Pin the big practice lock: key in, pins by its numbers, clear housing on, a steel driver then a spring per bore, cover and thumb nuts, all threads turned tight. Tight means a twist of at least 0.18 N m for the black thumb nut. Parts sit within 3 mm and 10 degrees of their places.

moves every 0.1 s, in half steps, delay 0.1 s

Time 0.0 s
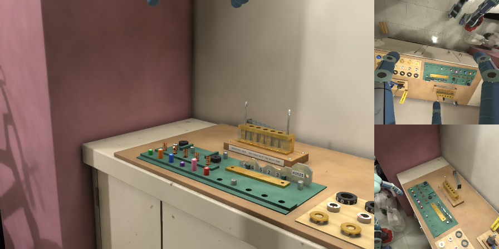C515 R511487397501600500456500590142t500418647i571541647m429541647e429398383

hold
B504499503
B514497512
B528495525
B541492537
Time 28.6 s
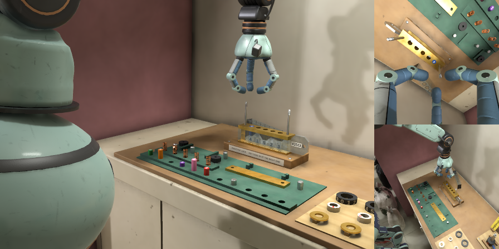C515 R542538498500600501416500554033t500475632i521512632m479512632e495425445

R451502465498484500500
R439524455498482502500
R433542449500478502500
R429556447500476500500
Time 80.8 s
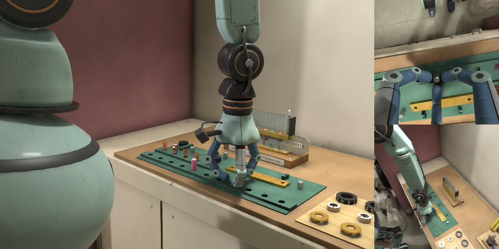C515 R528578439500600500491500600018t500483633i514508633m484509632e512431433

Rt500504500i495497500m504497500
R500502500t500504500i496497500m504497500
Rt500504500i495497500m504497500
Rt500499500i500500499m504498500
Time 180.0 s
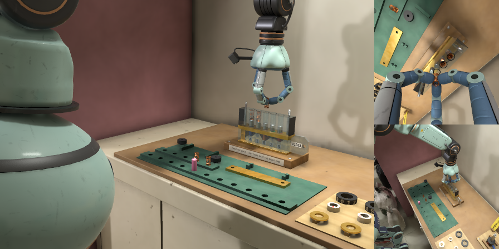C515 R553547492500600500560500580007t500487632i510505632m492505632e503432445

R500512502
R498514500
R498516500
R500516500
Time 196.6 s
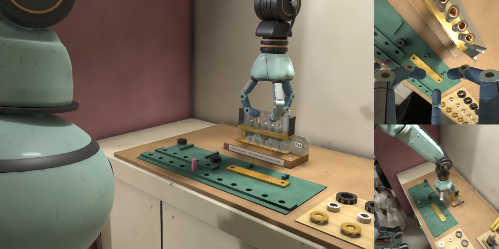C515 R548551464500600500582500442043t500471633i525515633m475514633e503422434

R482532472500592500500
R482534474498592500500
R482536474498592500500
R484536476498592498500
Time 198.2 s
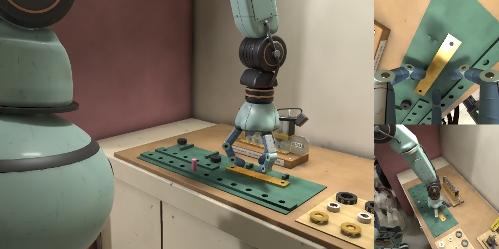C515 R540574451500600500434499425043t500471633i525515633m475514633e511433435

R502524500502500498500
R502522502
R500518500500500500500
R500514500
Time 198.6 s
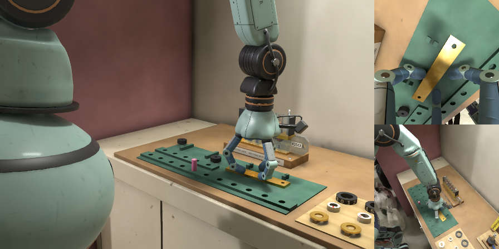C515 R541579451500600500434500425043t500471633i525515633m475514633e513436436

R500510500
R500506500
R500504500
hold
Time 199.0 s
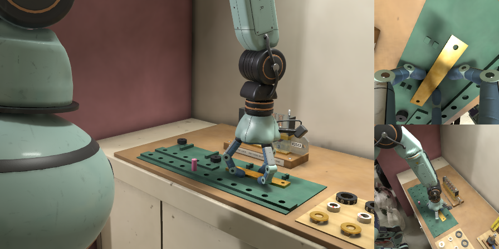C515 R541580451500600500434500425043t500471632i525515632m475515632e514437437

hold
R500504500t500506500i496497500m504498500
hold
Rt500506500
Rt500499500i496497500m504497500
Ri496497500m504497500
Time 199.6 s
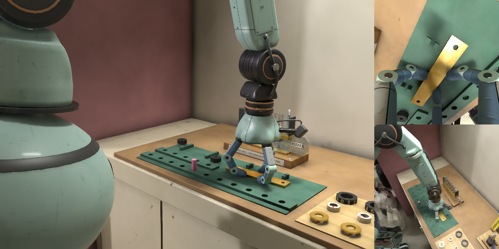C515 R541580452500600500434500425037t500474633i523514633m478514633e514437437

Ri496497500m504497500
Ri496497500m504497500
Ri496497500m504497500
Ri496497500m504497500
Ri495497500m505497500
Ri495497500m505497500
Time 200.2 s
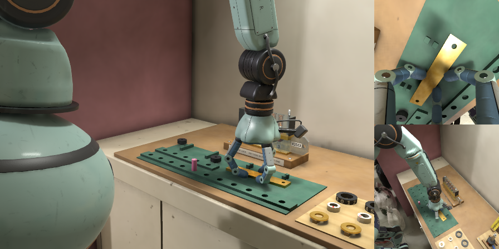C515 R541580451500600500434500425032t500471633i519511633m482511633e514437437

Ri500499500m505496500
Rm505496499
Rt500497500m505496499
hold
Rt500499500i497498498m502497498
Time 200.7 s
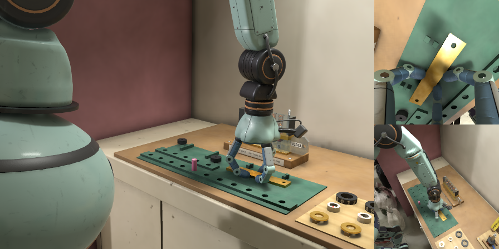C515 R541580451500600500434500425030t500469633i518511633m486510633e514437437

Rt500504499i493495496m505495496
Rt500508498i489493493m508493493
Rt500508498m509493493
Rt500508497i494494496
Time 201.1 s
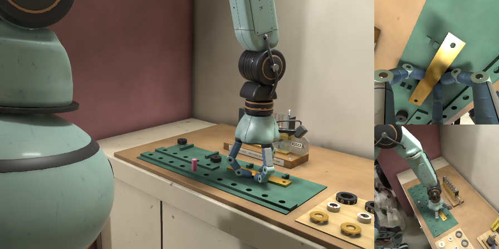C515 R541581452500600500434500425022t500469632i511509630m491509630e514437437

Ri497494498m504493496
Ri498494498
Rm502492497
R500500500
R500492500i499493498
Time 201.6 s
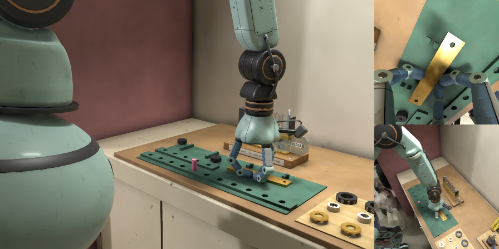C515 R541581452500600500434500425021t500469632i510509630m492509630e514437437

R500484500
R500478500t500509496i500493498m501492497
R500472500t500509495i496496496m504495495
R500468500
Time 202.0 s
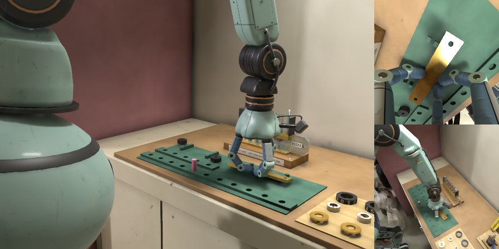C515 R541576452500600500434500425020t500469633i510507630m492507630e512434436

R500474500
hold
hold
hold
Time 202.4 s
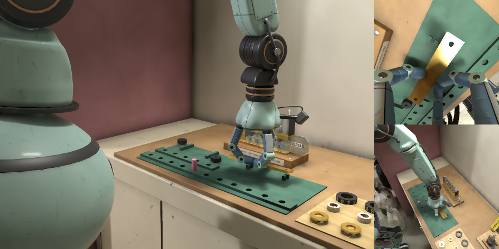C515 R541573452500600500434500425019t500469633i509507629m493507629e511431435

hold
R502472504500486500500
R504448510502466498500
R506438518504440498500
R508442524506418500500
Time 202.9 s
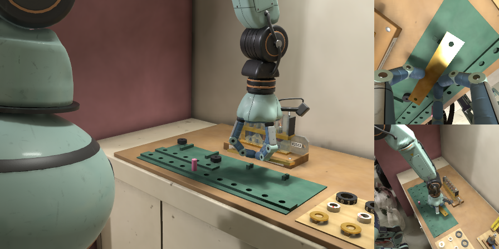C515 R541566453501600501448501414019t500469633i509507629m493507629e506425433

R514444530506408500500
R513448534506406500500
R515452538506406502500
R517454542506406502500
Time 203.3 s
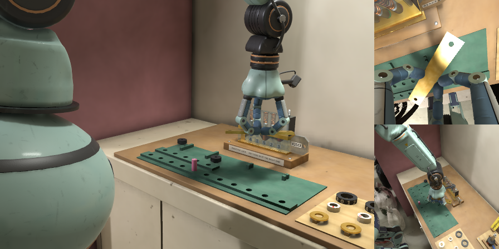C515 R544554460499600505514505401019t500469633i509507629m493507629e502420431

R517456544506406504500
R519458546506406504500
R519462548504404504500
R519466550502406506500
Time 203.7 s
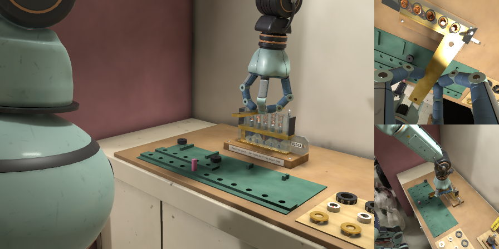C515 R547545470493600505575509434019t500469633i509507629m493507629e502421433

R521470554502406506500
R521476556502406506500
R521482558502406506500
R521488558500408506500
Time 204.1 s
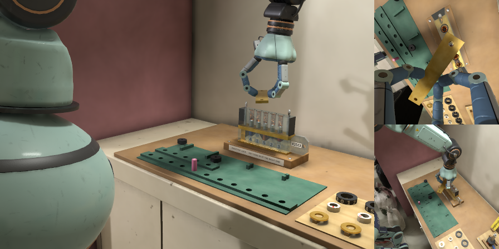C515 R551539480488599499599512491019t500469633i509507629m493507629e503426438

R521502558498408506500
R519520554498412506500
R513538538498434504500
R506544520500460502500
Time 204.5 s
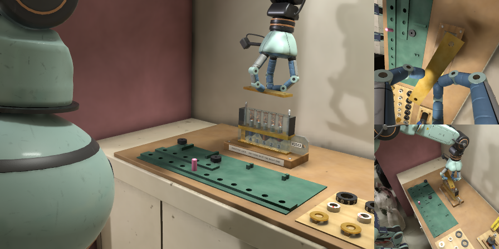C515 R555540492487599489582517555019t500469633i509507629m493507629e506438447

R502530508500480500500
hold
hold
R500498500
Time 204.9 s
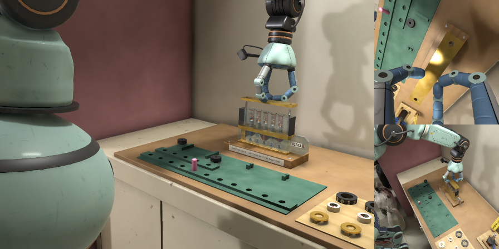C515 R556546495489598486570518569019t500469633i509507629m493507629e507444451

R500500500
R498502500502502502500
R498504498502502504500
R498504498
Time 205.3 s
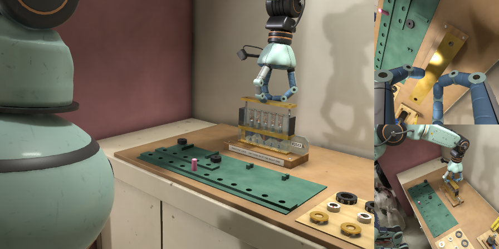C515 R556547495488598487570518569019t500469633i509507629m493507629e508444450

R500504500
R500506500
R500510500
R500514500
